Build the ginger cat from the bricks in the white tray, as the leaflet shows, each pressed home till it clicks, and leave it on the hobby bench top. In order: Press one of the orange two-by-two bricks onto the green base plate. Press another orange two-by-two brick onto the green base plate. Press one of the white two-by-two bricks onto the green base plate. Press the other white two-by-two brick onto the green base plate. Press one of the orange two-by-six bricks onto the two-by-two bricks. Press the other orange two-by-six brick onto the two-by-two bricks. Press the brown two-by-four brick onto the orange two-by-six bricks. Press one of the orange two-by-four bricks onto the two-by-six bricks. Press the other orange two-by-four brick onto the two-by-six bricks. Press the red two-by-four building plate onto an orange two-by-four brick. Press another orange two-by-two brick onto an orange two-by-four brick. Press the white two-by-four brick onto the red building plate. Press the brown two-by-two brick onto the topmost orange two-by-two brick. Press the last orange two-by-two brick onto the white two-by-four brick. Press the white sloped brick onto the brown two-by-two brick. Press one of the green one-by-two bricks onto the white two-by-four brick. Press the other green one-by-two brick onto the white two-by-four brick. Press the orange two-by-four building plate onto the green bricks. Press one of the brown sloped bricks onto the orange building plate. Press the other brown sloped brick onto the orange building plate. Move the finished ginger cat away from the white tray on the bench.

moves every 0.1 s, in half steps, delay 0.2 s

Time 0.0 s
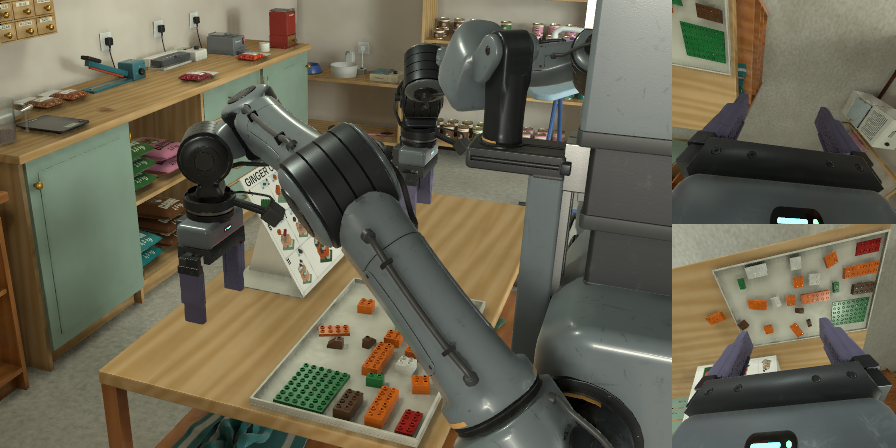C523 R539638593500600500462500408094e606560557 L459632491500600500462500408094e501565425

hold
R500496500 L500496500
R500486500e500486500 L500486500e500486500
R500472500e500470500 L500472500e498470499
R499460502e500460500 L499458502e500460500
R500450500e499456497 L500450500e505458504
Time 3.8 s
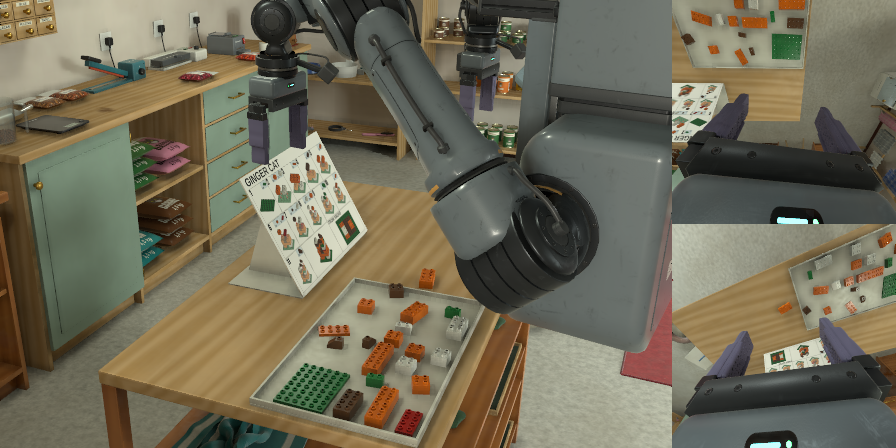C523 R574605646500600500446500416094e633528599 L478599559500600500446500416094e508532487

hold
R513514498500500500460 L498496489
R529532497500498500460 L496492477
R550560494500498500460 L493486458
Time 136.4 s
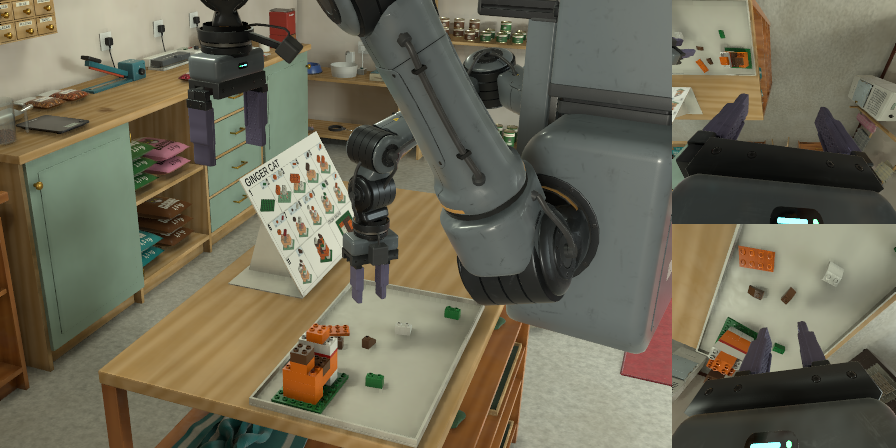C523 R522681588500600500597500523038e583583623 L466579497500600500446500416094e507516432

R550574549500546500500
R527554529502526500500
R514532513502510500500
R503514505500504500500
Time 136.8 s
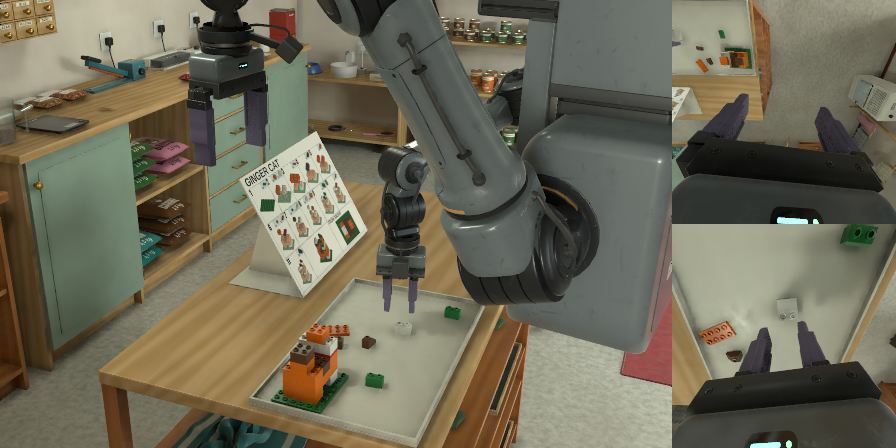C523 R536698602500600500598500479038e595593627 L466579497500600500446500416094e507516432

hold
hold
hold
hold
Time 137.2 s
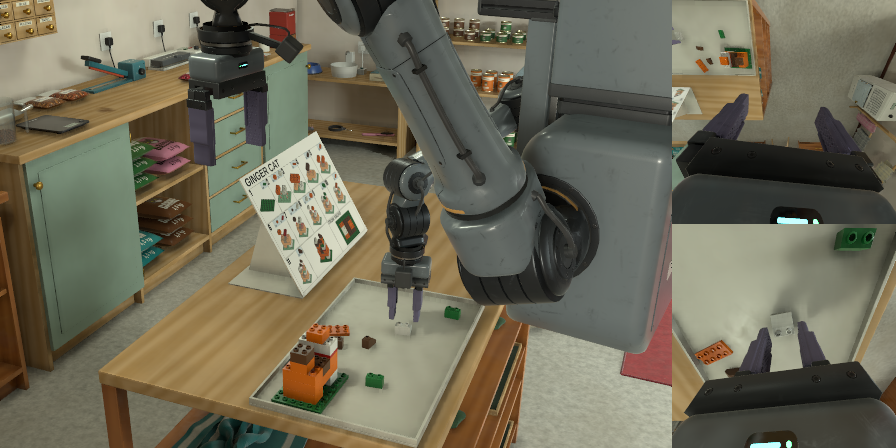C523 R537700603500600500597500477038e596594627 L466579497500600500446500416094e507516432

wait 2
R498506500
R498512498500498500500
R498522498
R500528500
R500524500
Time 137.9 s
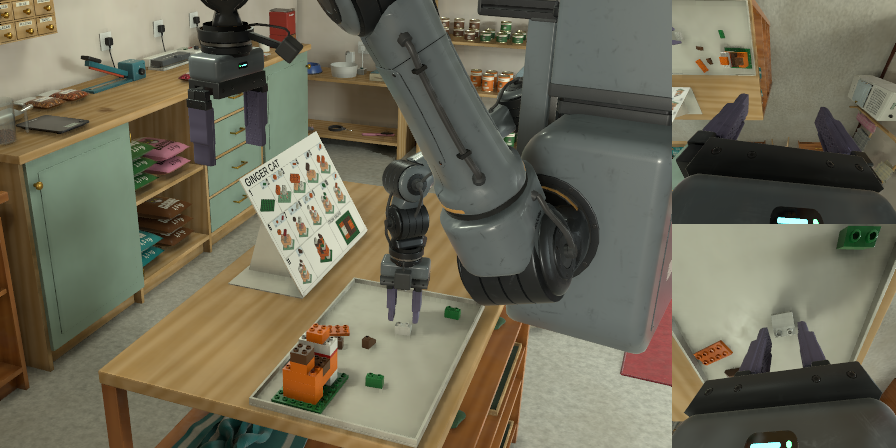C523 R536702602500600500598500478038e594595626 L466579497500600500446500416094e507516432

R500514500
R500508500
hold
hold
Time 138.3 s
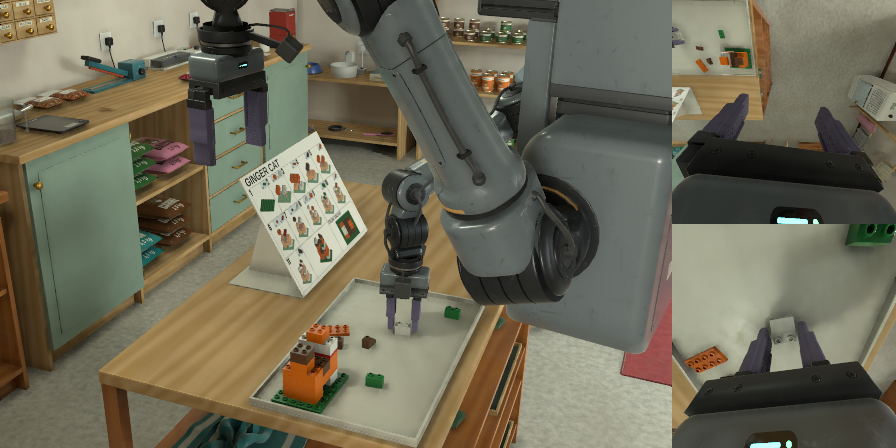C523 R536706602500600500598500478038e594597626 L466579497500600500446500416094e507516432

R500498500500500500462
hold
hold
hold
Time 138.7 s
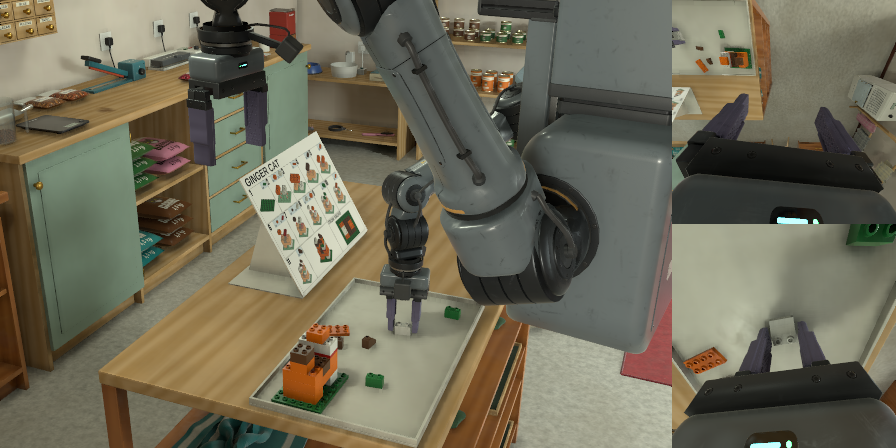C523 R536706602500600500598500478033e594597626 L466579497500600500446500416094e507516432

hold
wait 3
R495486495500492500500
R490468488500482500500
R480442476500466500500
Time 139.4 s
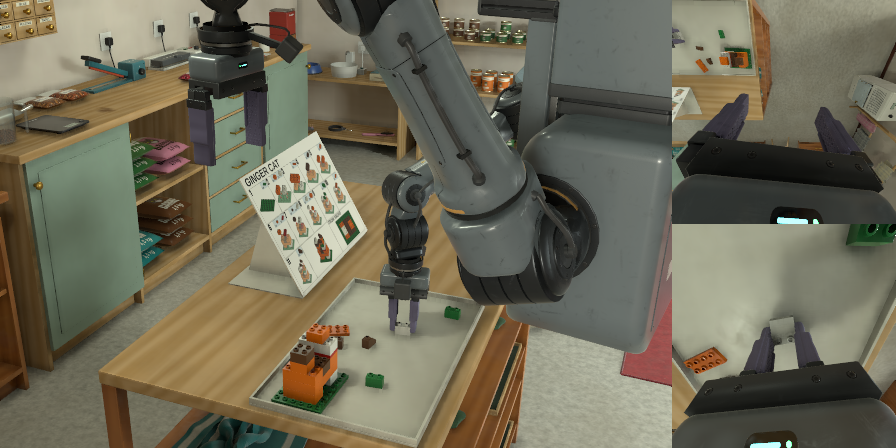C523 R536706602500600500598500479030e593597626 L466579497500600500446500416094e507516432

R469420466500450500500e475448494
R461404457500436500500
R456404450500426500500
R455418446500422498500
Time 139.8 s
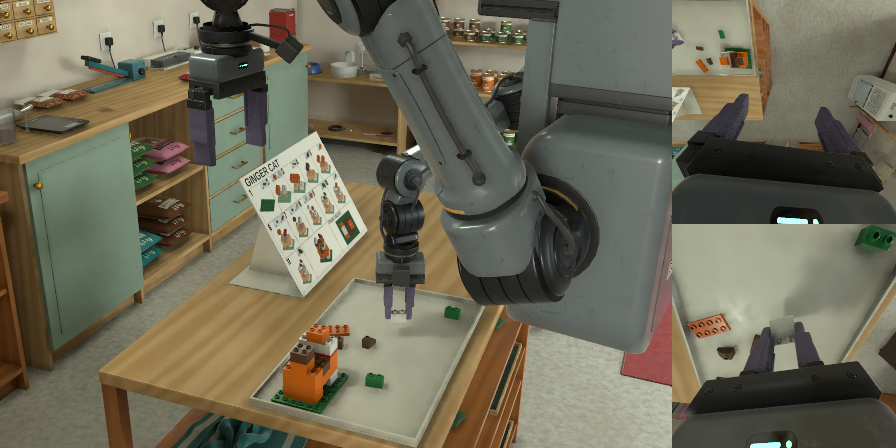C523 R531691596500600500600500510030e588587625 L466579497500600500446500416094e507516433

R455438446500422498500
R455464446500422500500e441468467
R454486447498422500500e441476465
R454498447498422500500
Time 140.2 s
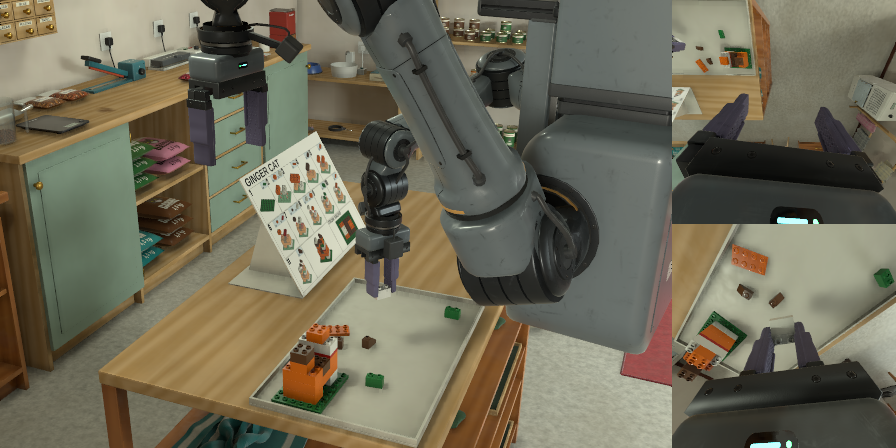C523 R521675584500600500577500564030e577577619 L466579497500600500446500416094e507516433

R455500446500422502500
R455500446500422502500
R454500447500422500500
R455500446500422500500
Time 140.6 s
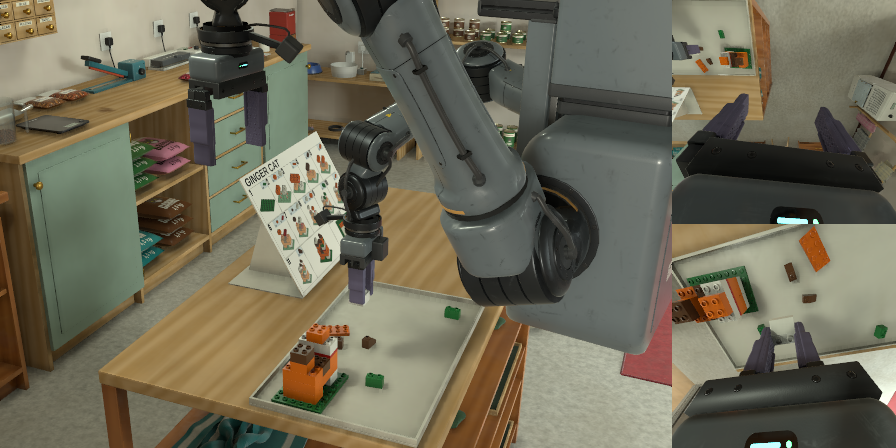C523 R511674572500600500527500596030e564575611 L466579497500600500446500416094e507516433

R455500446500422500500e448480446
R454500447500422500500
R454498447500422502500
R457500446500422502500
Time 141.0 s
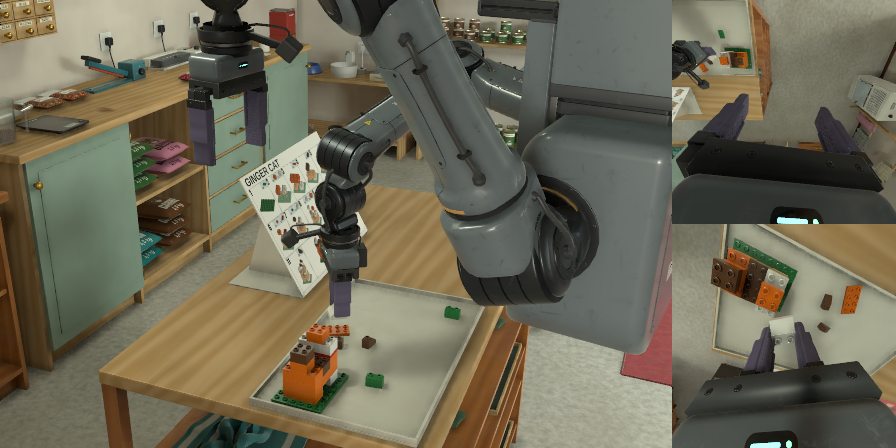C523 R499674559500600500460500592030e552572599 L466579497500600500446500416094e507516433

R456500450500424500500
R461500457500434500500
R472500465500448500500
R482500477500468500500
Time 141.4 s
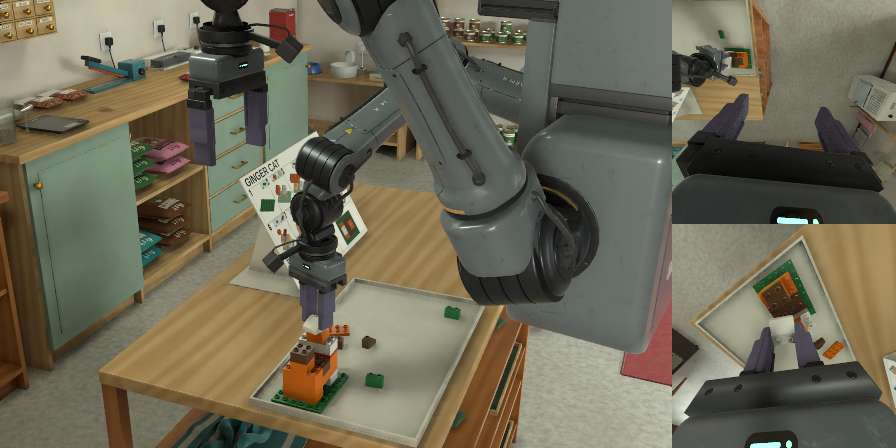C523 R491674549500600500421500561030e543570586 L466579497500600500446500416094e507516433

R488502488500482502500
R496508497
R500512498
R500510500
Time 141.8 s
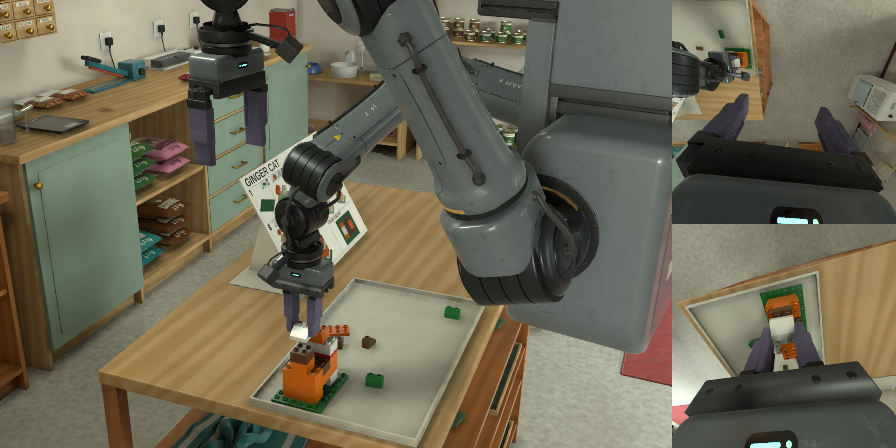C523 R487675545499600500409499541030e541570582 L466579497500600500446500416094e507516433

R500504500
hold
hold
hold
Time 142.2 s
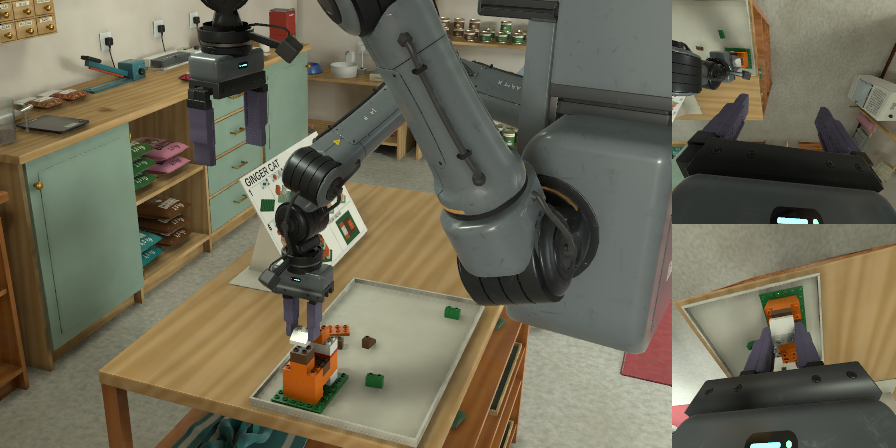C523 R487676545499600500409499541030e541570582 L466579497500600500446500416094e507516433

R500500500500500498500
hold
hold
hold
hold
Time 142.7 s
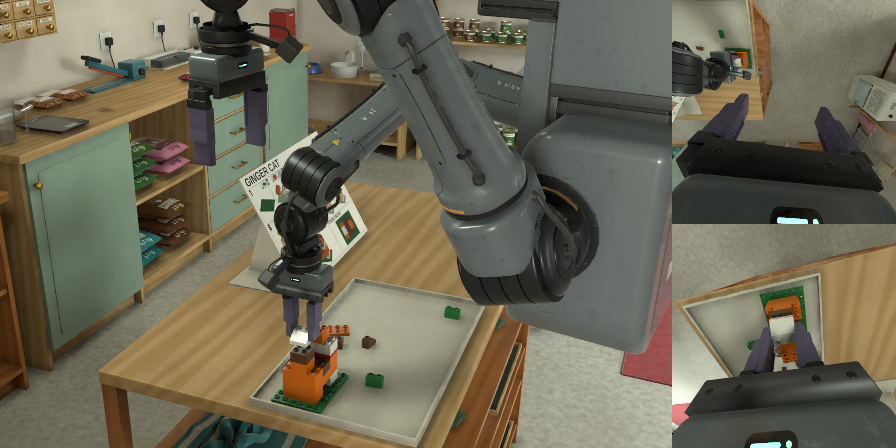C523 R487676545500600500409500541030e541570582 L466579497500600500446500416094e507516432

R500506502
R502512502
R502514500
R500510500
R500508500
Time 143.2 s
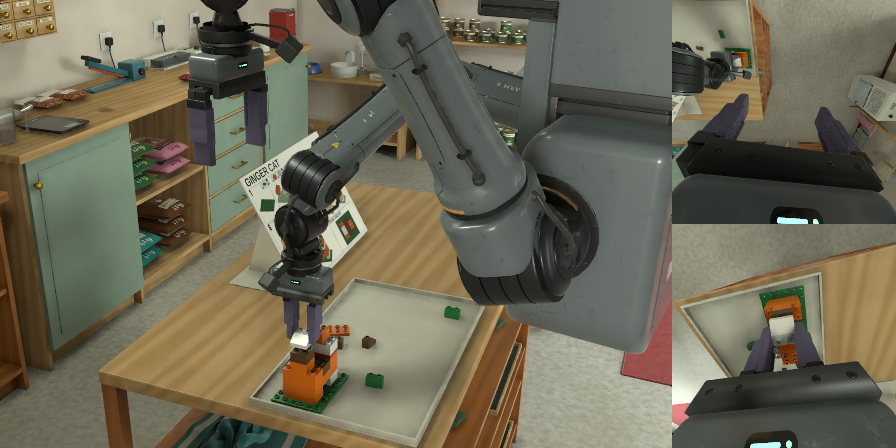C523 R487678545500600500409500541030e540572582 L466579497500600500446500416094e507516433

R500508500
R500508500
R500508500
R500510500
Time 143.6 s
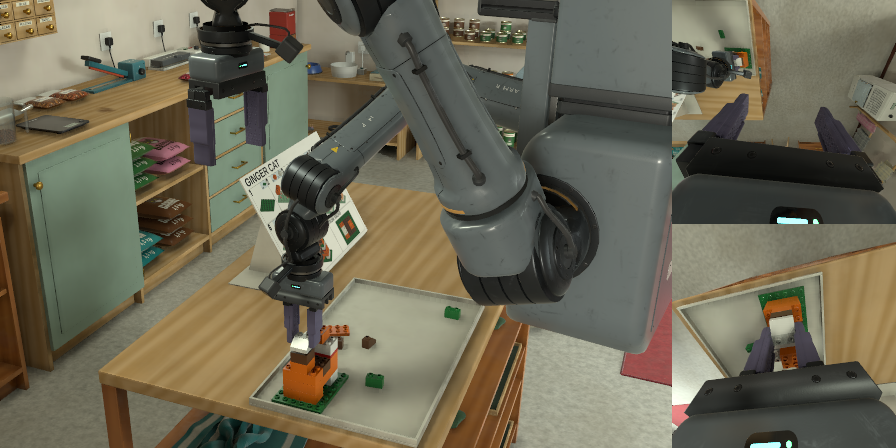C523 R487680545500600500409500541030e540573582 L466579497500600500446500416094e507516433

R500514500
R500516500
R500514500
R502514500
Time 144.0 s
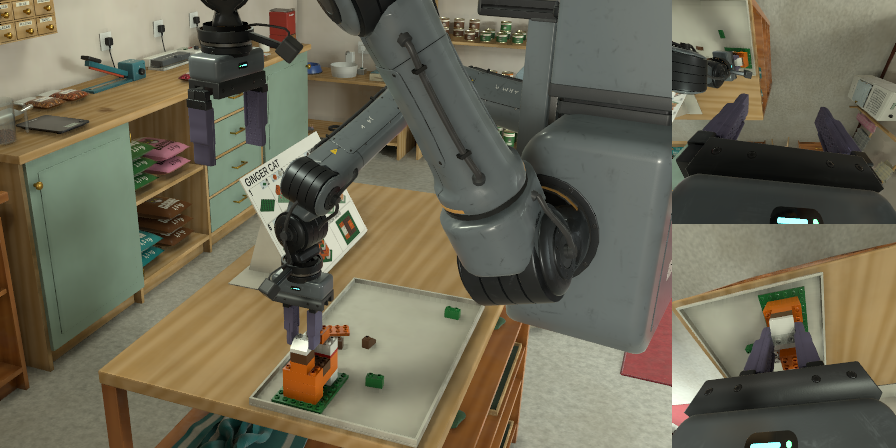C523 R487681545500600500409500541030e540573582 L466579497500600500446500416094e507516432

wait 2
R500508500
R500502500500498500510
R500500500500498500508
R500500500500500500500
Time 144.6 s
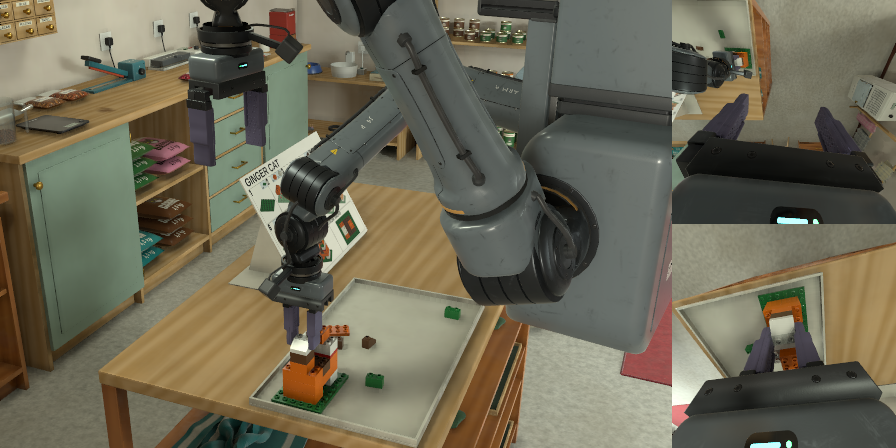C523 R487680545500600500409500541030e540573582 L466579497500600500446500416094e507516432

hold
hold
hold
hold
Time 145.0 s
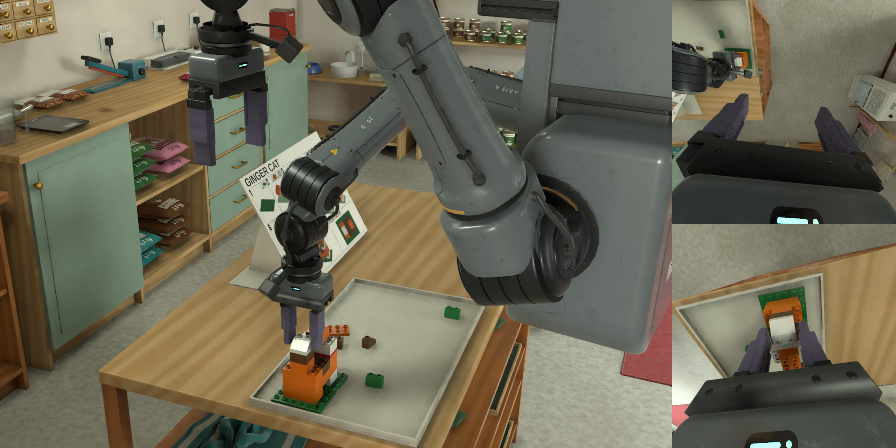C523 R487681545500600500409500541038e540573582 L466579497500600500446500416094e507516433

hold
R500486500
R502472500
R513458504500498500500
R531454511500496500500
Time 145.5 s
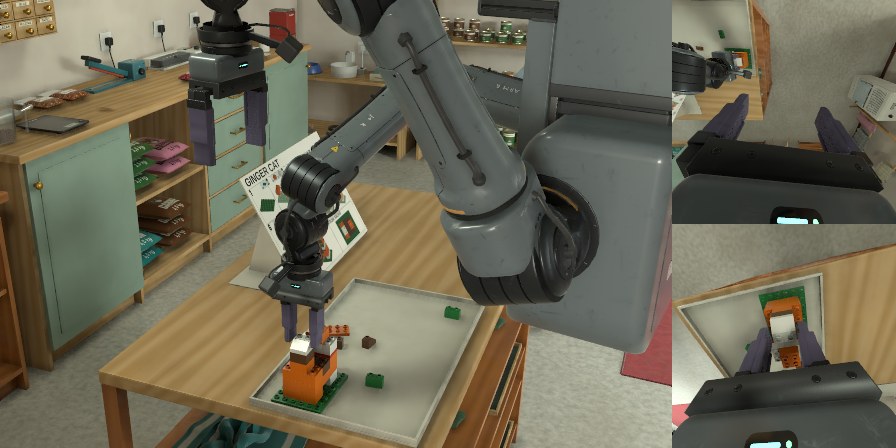C523 R487677545500600500409500541038e541571582 L466579497500600500446500416094e507516433

R555476522500492500500
R578506528500490500500e540480552
R598538533500488500500
R599558535500486500500
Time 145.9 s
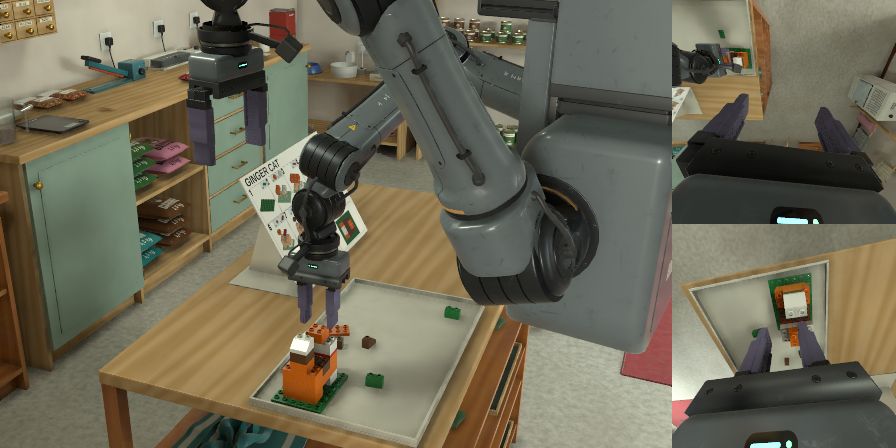C523 R499673549500600500407500536038e548565591 L466579497500600500446500416094e507516432

R586578529498488498500
R565584523500492498500
R540580513500496500500e506568525
R517566505e503568519
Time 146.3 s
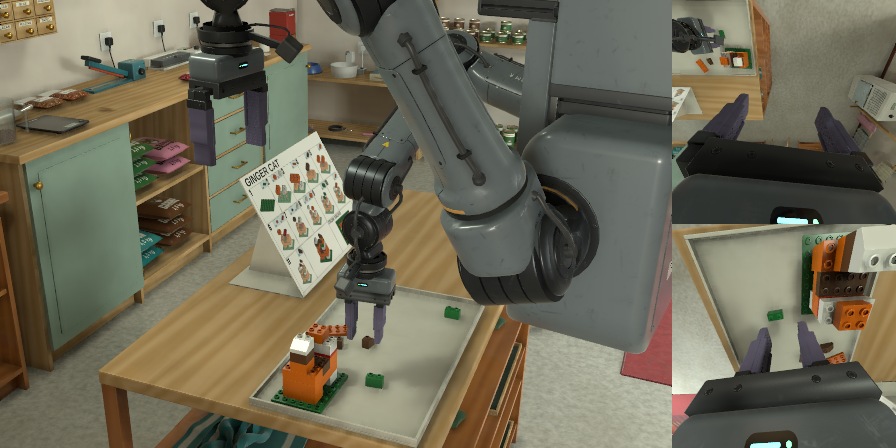C523 R518688556500600500404500528038e554572601 L466579497500600500446500416094e507516432

R506546503
R500528500
R498512500
hold
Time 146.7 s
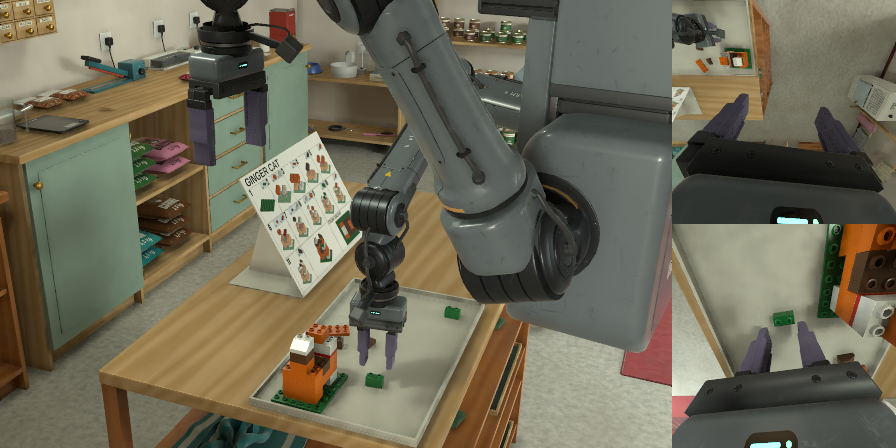C523 R520700556500600500404500527038e554583603 L466579497500600500446500416094e507516432

hold
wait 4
R500506500500502500500
R500514502e503522505
R500522500500502500500e507536509
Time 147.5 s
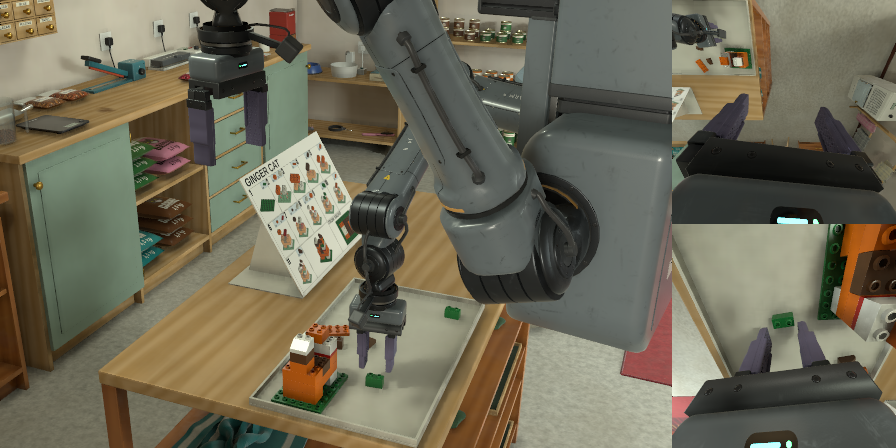C523 R520700556500600500404500528038e554583603 L466579497500600500446500416094e507516432

R500526500e503536505
R500524500
R500516500
hold
